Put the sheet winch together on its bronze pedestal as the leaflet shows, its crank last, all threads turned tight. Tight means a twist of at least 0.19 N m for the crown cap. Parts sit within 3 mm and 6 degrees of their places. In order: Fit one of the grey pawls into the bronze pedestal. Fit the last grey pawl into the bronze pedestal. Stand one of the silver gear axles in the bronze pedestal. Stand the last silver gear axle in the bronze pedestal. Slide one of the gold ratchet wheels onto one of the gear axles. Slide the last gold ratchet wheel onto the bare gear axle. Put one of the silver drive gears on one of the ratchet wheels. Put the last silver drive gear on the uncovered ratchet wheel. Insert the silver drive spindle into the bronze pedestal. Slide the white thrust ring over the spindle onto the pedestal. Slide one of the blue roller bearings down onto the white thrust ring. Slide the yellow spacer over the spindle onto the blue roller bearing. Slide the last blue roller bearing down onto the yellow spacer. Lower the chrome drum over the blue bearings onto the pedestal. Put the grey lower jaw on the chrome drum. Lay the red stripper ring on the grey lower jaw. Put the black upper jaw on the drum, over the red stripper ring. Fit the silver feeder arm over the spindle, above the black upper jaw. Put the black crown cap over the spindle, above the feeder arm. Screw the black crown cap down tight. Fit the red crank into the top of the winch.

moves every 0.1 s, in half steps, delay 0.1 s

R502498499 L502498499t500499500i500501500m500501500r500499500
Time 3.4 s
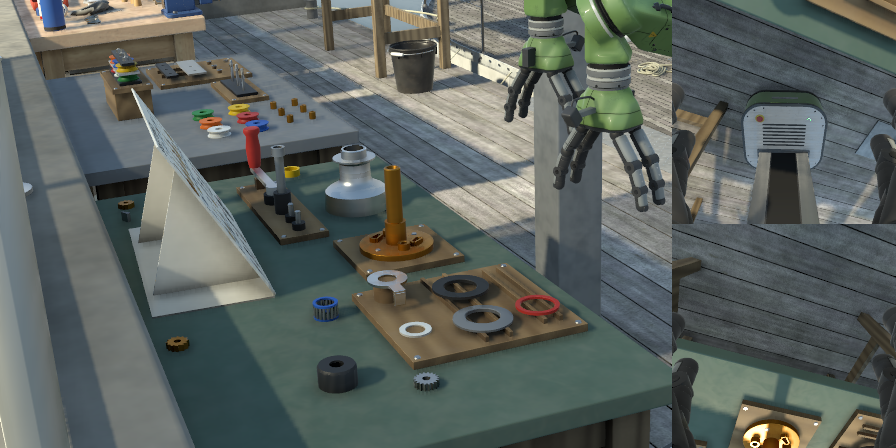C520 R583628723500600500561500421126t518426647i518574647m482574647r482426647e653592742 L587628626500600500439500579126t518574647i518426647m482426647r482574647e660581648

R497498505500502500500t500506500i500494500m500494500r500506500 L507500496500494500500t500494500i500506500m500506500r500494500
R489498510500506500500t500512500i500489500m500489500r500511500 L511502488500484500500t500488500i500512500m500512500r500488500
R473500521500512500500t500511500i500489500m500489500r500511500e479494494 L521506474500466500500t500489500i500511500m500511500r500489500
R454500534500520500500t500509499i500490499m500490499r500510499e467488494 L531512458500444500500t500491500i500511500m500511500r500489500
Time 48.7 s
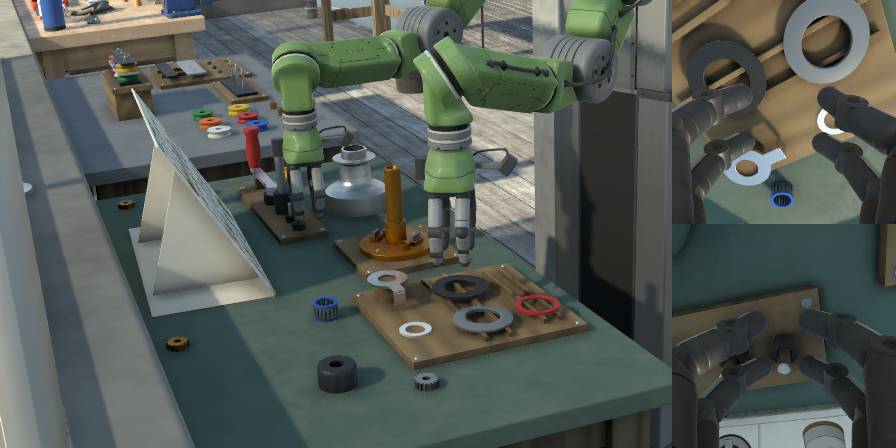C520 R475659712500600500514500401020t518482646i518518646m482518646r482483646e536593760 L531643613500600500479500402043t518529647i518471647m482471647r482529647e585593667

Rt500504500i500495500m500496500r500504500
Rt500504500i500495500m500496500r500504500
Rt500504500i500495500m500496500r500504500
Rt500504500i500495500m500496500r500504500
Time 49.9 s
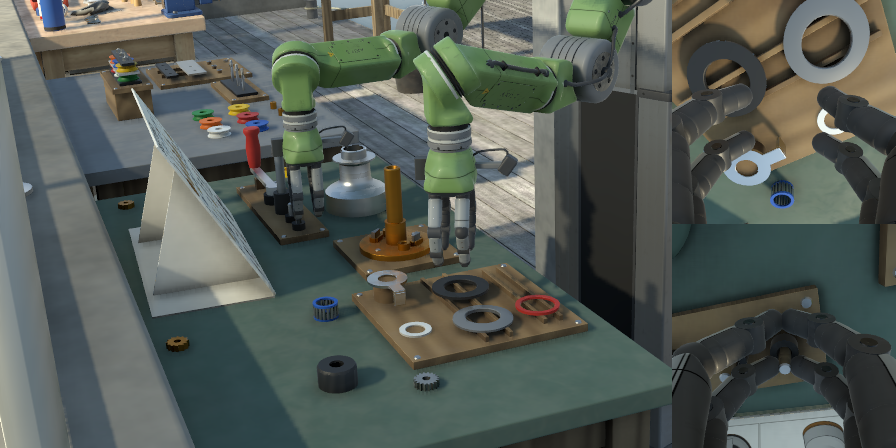C520 R475659712500600500514500401000t518493646i518505646m482511647r482489647e536593760 L531643613500600500479500402043t518529647i518471647m482471647r482529647e585593667

hold
R503496501
R503490501
R503476501500498500500
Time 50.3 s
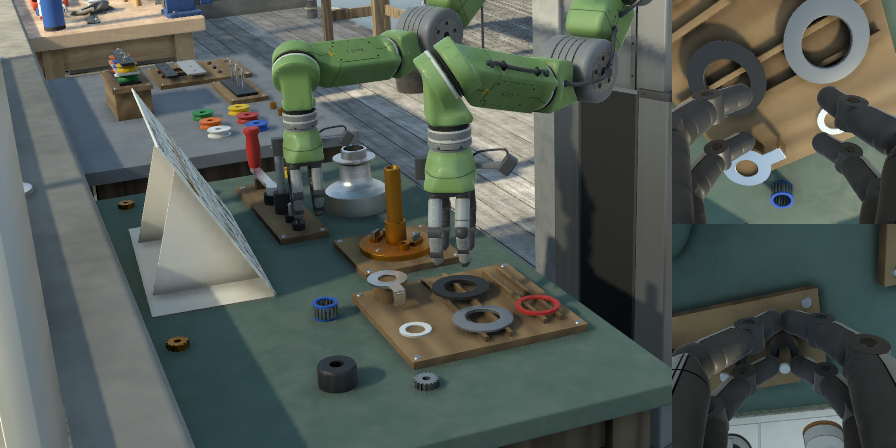C520 R475658712500600500514500401000t518493646i518505646m482511647r482489647e536593760 L531643613500600500479500402043t518529647i518471647m482471647r482529647e585593667

R505460503500496500500
R521448506500486500500i500496498
R541440510500468500500t500502499
R566444508500444500500
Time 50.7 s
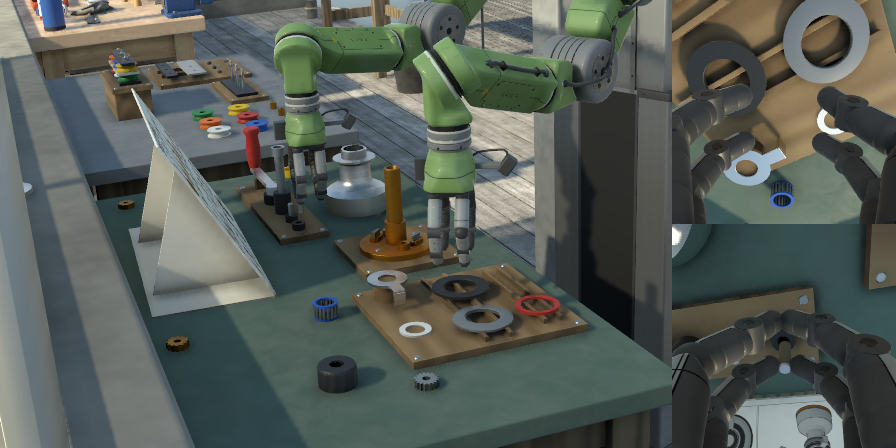C520 R479648713499600500526500403000t518492646i518505646m482511647r482489647e539591762 L530643613500600500479500402043t518529647i518471647m482471647r482529647e585593667

R588456505502420499500
R598474491502402499500
R595488469501392497500
R583504445501392497500
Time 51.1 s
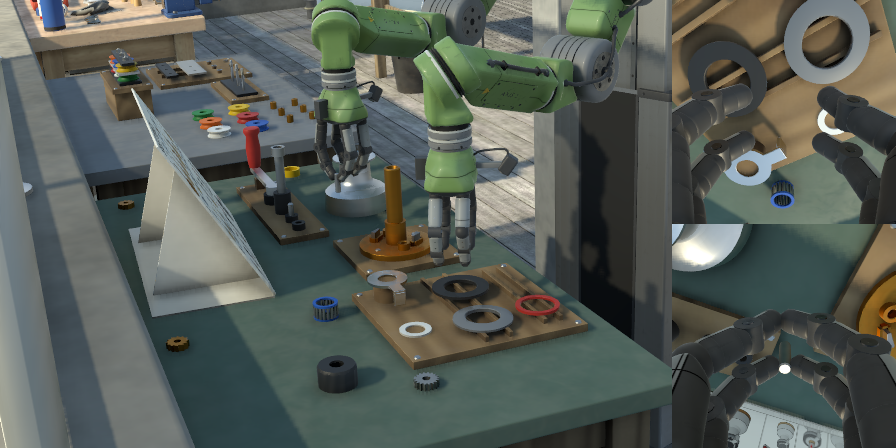C520 R498641710499600500579500439000t518492646i518505646m482511647r482489647e549589767 L531642614500600500479500402043t518529647i518471647m482471647r482529647e585593667

R567516428501400497500
R550528427500416500500
R535538440497438499500e494500468
R521538462497460499500e494500477
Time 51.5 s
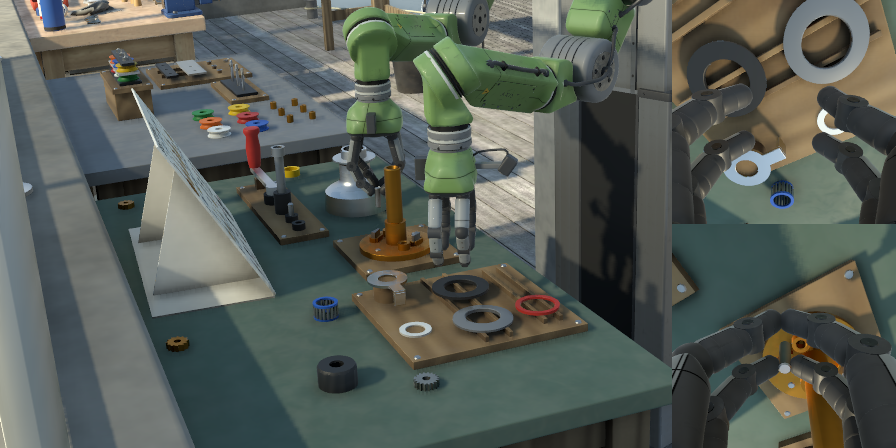C520 R508647696500600501600500495000t518492646i518505646m482511647r482489647e549588761 L531643613500600500479500402043t518529647i518471647m482471647r482529647e585593667

R511526482498480501500
R505516496
R501506502
hold
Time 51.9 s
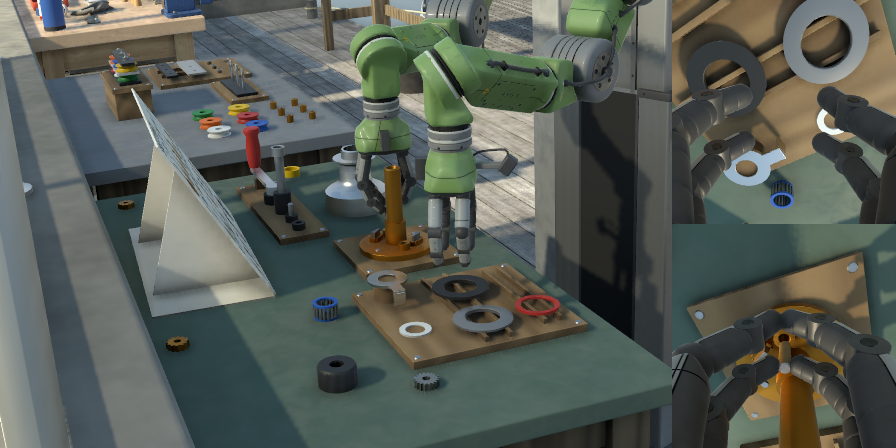C520 R510651693500600500600500504000t518492646i518505646m482511647r482489647e549589760 L531642614500600500479500402043t518529647i518471647m482471647r482529647e585593667

hold
hold
R501508502
R501516502
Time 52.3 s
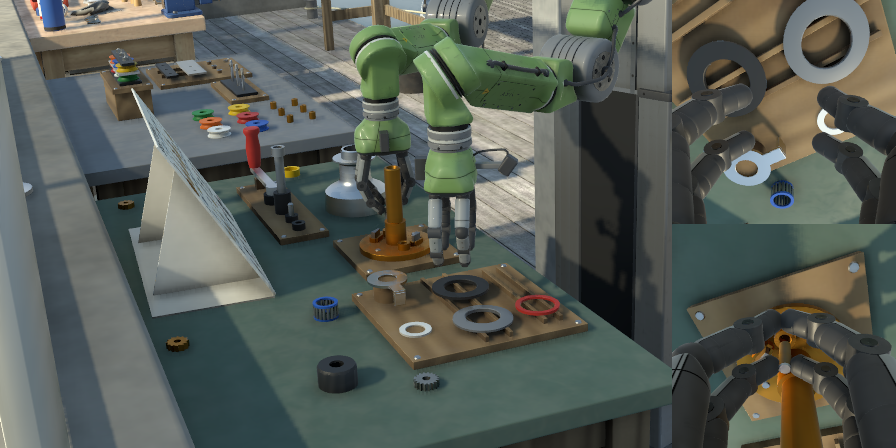C520 R509652693500600500600500504000t518492646i518505646m482511647r482489647e549589760 L531643613500600500479500402043t518529647i518471647m482471647r482529647e585593667

R501520504
R501518504
R501512502
hold
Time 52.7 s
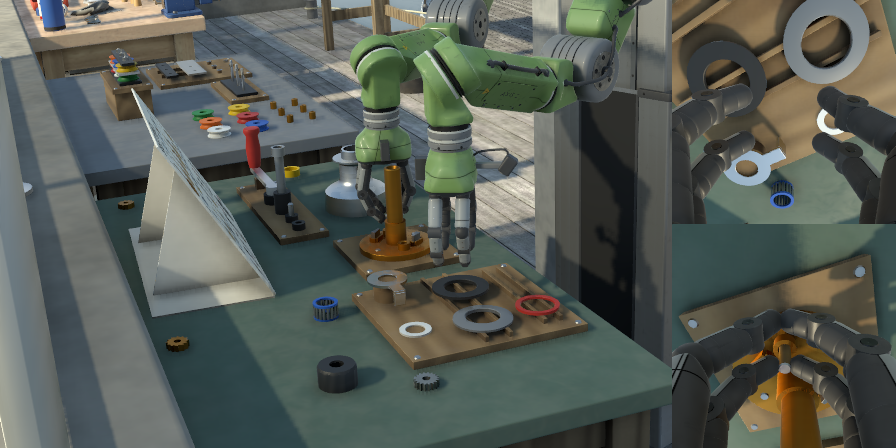C520 R509656693500600500600500504000t518492646i518505646m482511647r482489647e549590760 L531643613500600500479500402043t518529647i518471647m482471647r482529647e585593667

hold
hold
Rt500501499i500498499m500495498r500505498
Rt500497500i500504500m500499499r500501499
Rt500492500i500510500m500504499r500496499
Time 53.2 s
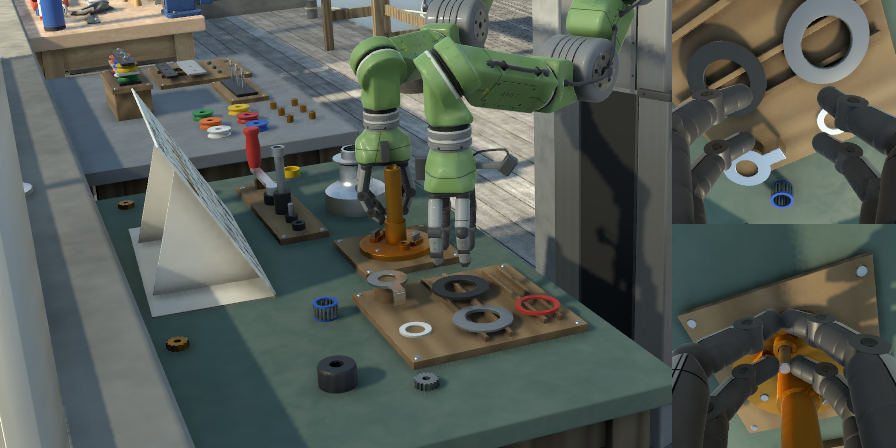C520 R509656693500600500600500504000t518491646i518506646m482512647r482489647e549590760 L531643613500600500479500402043t518529647i518471647m482471647r482529647e585593667

Rt500491501i500512501m500505500r500495500
Rm500505500r500495500
Rt500498500i500504500m500503500
Rm500501500
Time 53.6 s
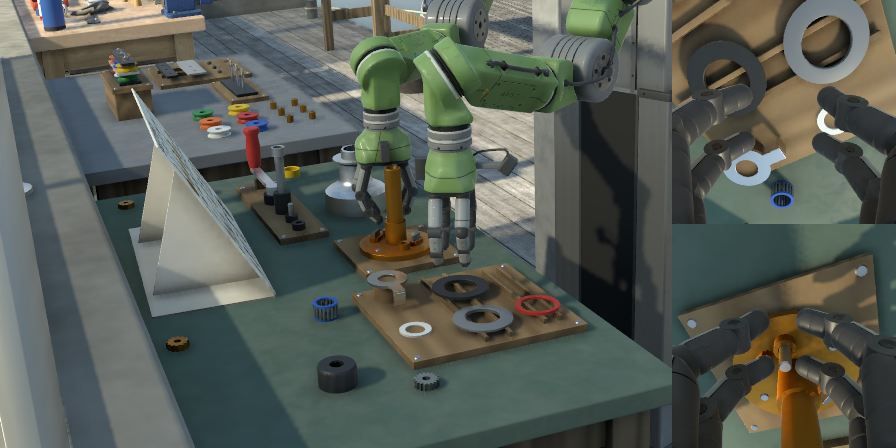C520 R509656693500600500600500504018t518483647i518517647m482517646r482484647e549590760 L531643613500600500479500402043t518529647i518471647m482471647r482529647e585593667

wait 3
R501492502500498500500t500499500i500501500m500501500r500499500
R499482503500496500500
R486466502500484500500
R471452501500468500500
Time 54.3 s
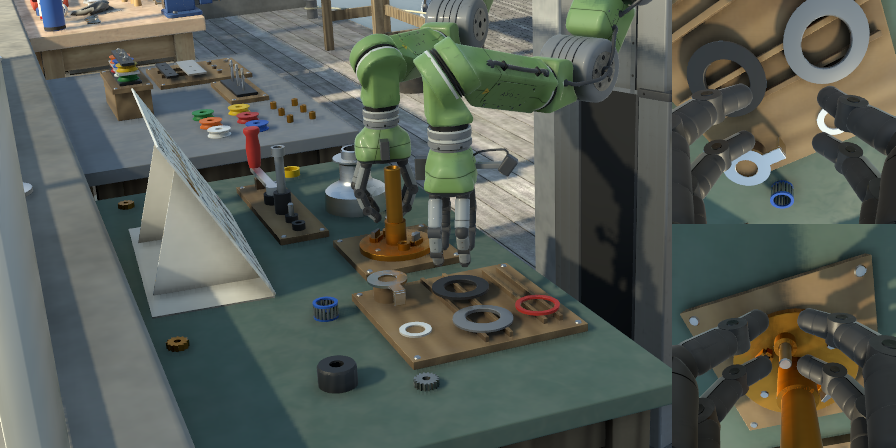C520 R509653693500600500600500506019t518482646i518518646m482517647r482482647e548589760 L531643613500600500479500402043t518529647i518471647m482471647r482529647e585593667

R452450501500444500500
R435456500500424500500
R422470505500406500500
R416482513500396500500
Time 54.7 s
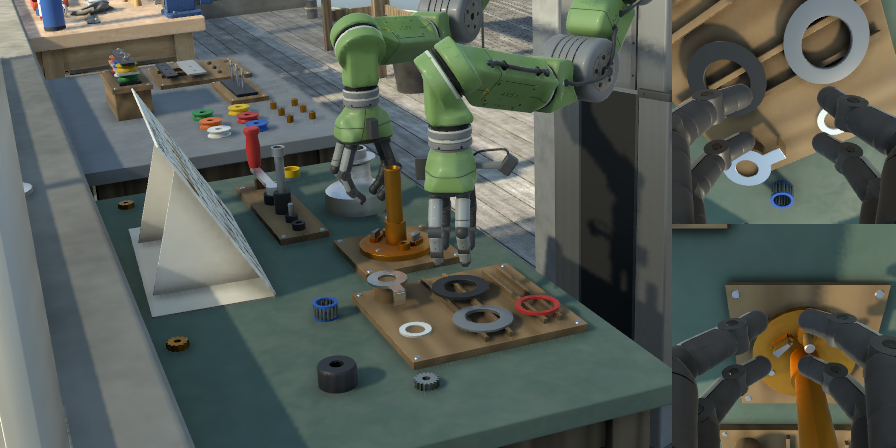C520 R498644693500600500587500549020t518482646i518518646m482518647r482482647e542583755 L531643613500600500479500402043t518529647i518471647m482471647r482529647e585593667

R417492523500392500500
R422496532501390502500
R430498542501390502500
R435500553498390501500
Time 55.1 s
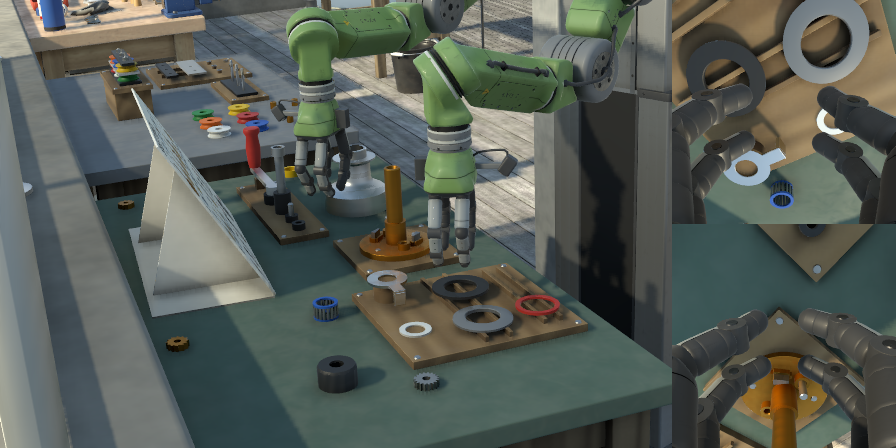C520 R481643698501600500528500596020t518482646i518518646m482518647r482482647e534578754 L531643613500600500479500402043t518529647i518471647m482471647r482529647e585593667

R443506563498390501500e476480516 Le497500499
R446516568501394502500
R456528565501406502500
R466538557501422502500
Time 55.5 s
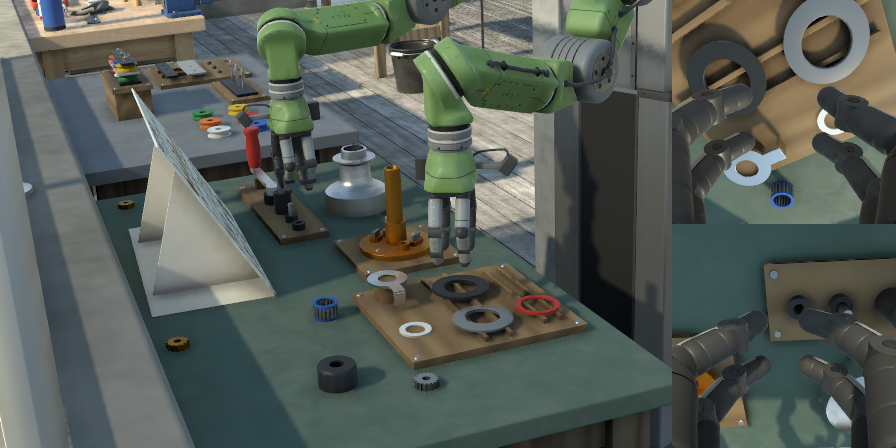C520 R469645711501600500454500589020t518482646i518518646m482518647r482482647e530575758 L531643614500600500479500402043t518529647i518471647m482471647r482529647e585594667

R478534543500444500500
R488522527500466500500
R496508512501484502500
hold
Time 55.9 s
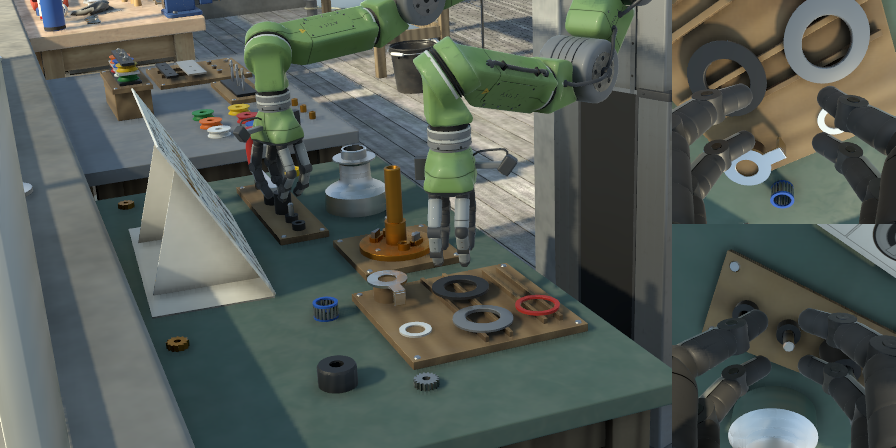C520 R464651719501600500426501567020t518482646i518518646m482518647r482482647e529576760 L531643614500600500479500402043t518529647i518471647m482471647r482529647e585594667

hold
hold
hold
R500508500
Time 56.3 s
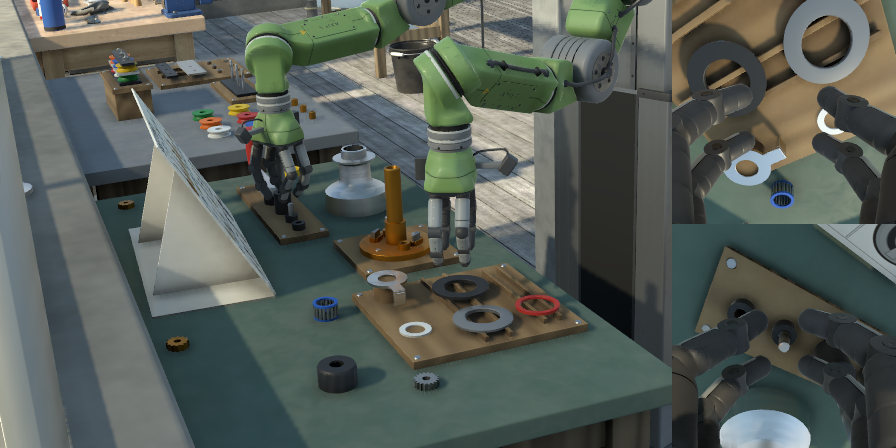C520 R464651719500600500425500567020t518482646i518518646m482518647r482482647e529576760 L531643614500600500479500402043t518529647i518471647m482471647r482529647e585594667

R498518501498500501500
R500526500
R501526502
R503524501
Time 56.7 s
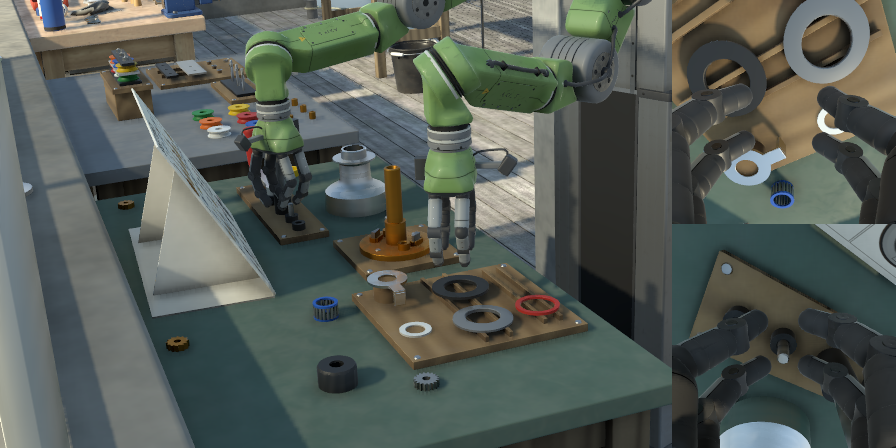C520 R464656719500600500425500567020t518482646i518518646m482518647r482482647e528578759 L531643614500600500479500402043t518529647i518471647m482471647r482529647e585594667

R501516502
R503508501
R503502501500500500500
hold
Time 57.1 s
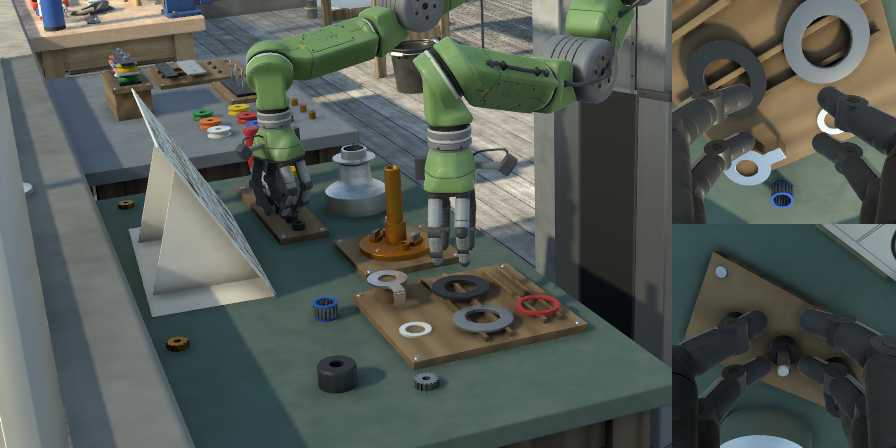C520 R464659719500600500425500567020t518482646i518518646m482518647r482482647e528579759 L531643614500600500479500402043t518529647i518471647m482471647r482529647e585594667

Rt500502500i500498500m500497500r500503500
R501498502t500505500i500495500m500495500r500506500
Rm500495500
Rt500505500i500495500m500495500r500506500
Rt500505500i500495500m500495500r500506500
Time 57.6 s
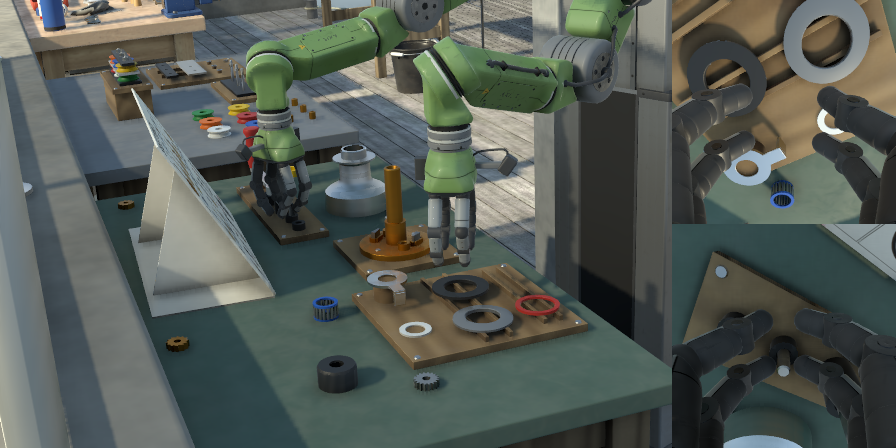C520 R464659719500600500425500567011t518487646i518514646m482513647r482487647e528579759 L531643614500600500479500402043t518529647i518471647m482471647r482529647e585594667

Rt500505500i500495500m500495500r500506500
Rt500505500i500495500m500500499r500501499
Rt500505500i500495500m500500499
Rt500501500i500499500m500496499r500505498
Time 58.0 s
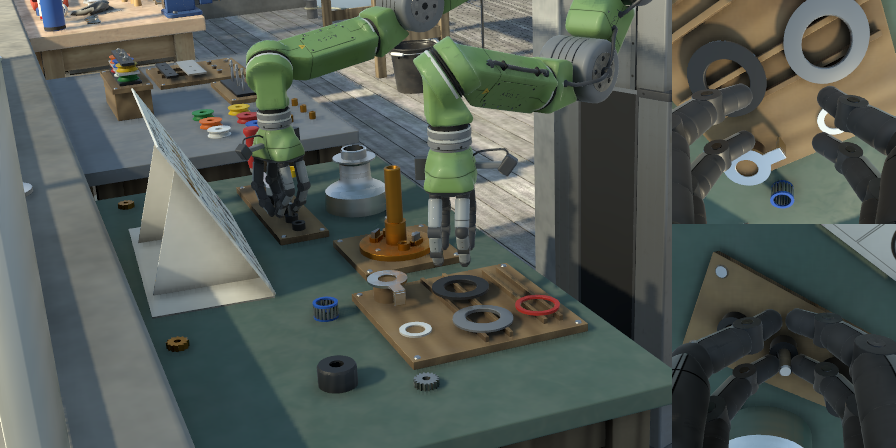C520 R464659719500600500425500567000t518493647i518508647m482513647r482489648e528579759 L531643614500600500479500402043t518529647i518471647m482471647r482529647e585594667

Rt500503498i500495497m500490497r500511497
Rt500506496i500490494m500485494r500515494
Rt500507496i500488494m500484493r500517493
Rt500501499i500497499m500493497r500508497
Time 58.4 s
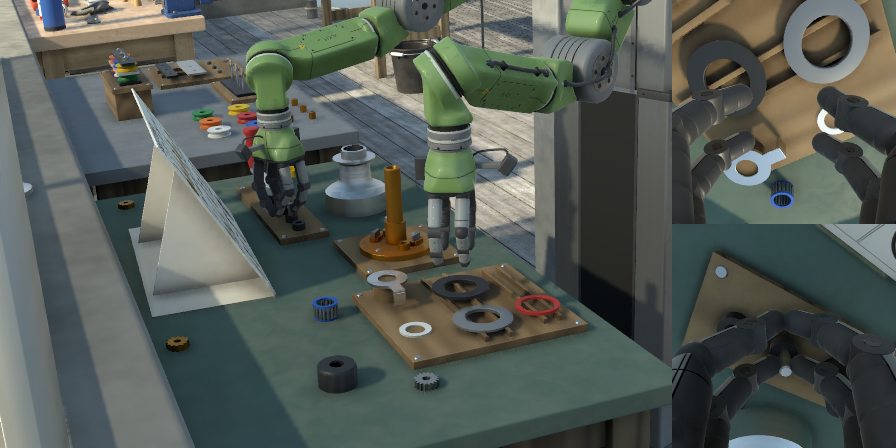C520 R464659719500600500425500567000t518494646i518506645m482511647r482490647e528579759 L531643613500600500479500402043t518529647i518471647m482471647r482529647e585594667

hold
R501492502
R503484501
R502470499
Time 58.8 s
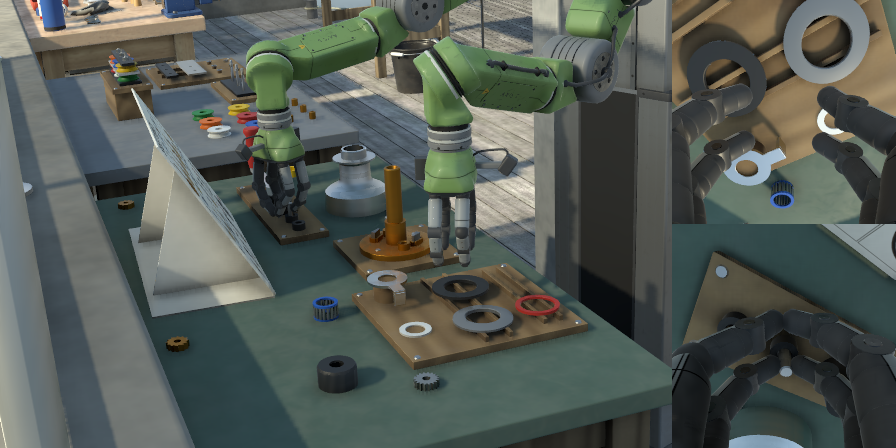C520 R464658719500600500425500567000t518493646i518506646m482512647r482490647e528579759 L531643613500600500479500402043t518529647i518471647m482471647r482529647e585594667

R502456493500498500500
R503442472500494500500
R503434446500490500500
R505428412500484500500
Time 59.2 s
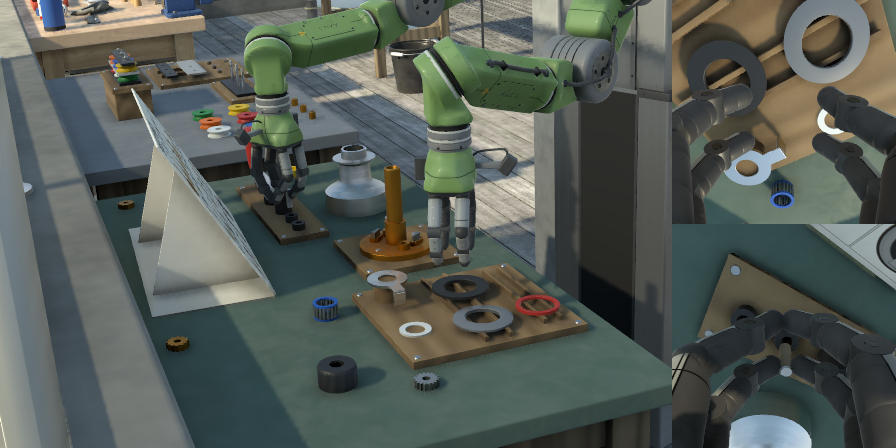C520 R464648715500600500424500565000t518493646i518506646m482512647r482490647e527574757 L531642614500600500479500402043t518529647i518471647m482471647r482529647e585594667

R510430389500478500500
R521432377500474500500
R532438380500474500500e482462426
R549450391499474498500e495476434 Le497500497
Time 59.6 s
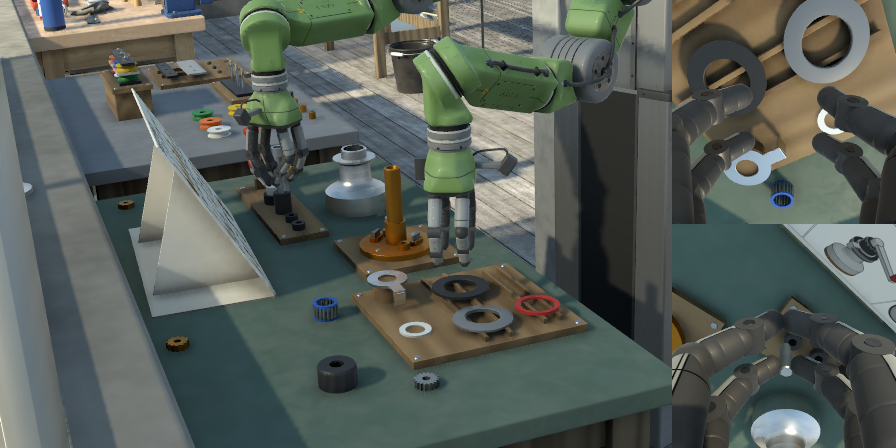C520 R466635691500600500414500552000t518493646i518506646m482512647r482490647e523566743 L530643613500600500479500402043t518529647i518471647m482471647r482529647e585594667

R565466409497472499500e510492448
R582478429498472501500e529504465 Le497496497
R598492447498472501500
R615498465498474501500
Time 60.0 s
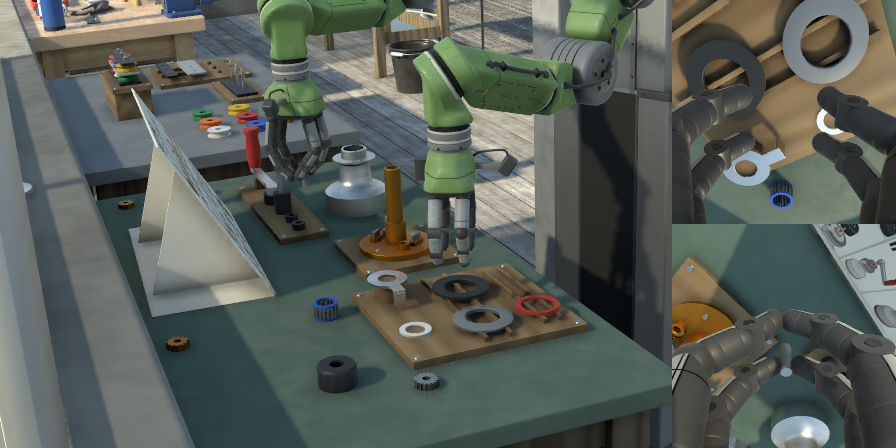C520 R480628673500600500406500534000t518493646i518506646m482512647r482490647e528566735 L531643613500600500479500402043t518529647i518471647m482471647r482529647e585594667

R625504478499474498500
R623514489499476498500
R608528496499480498500
R580544501499486498500
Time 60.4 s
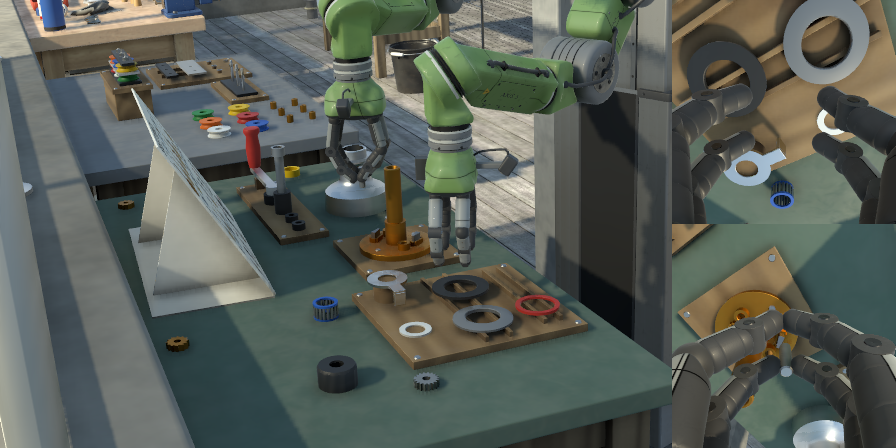C520 R505630668500600500401500516000t518493646i518506646m482512647r482490647e541571738 L531643613500600500479500402043t518529647i518471647m482471647r482529647e585594667

R553554502500490500500
R527560504
R508562504
R501556502499500498500
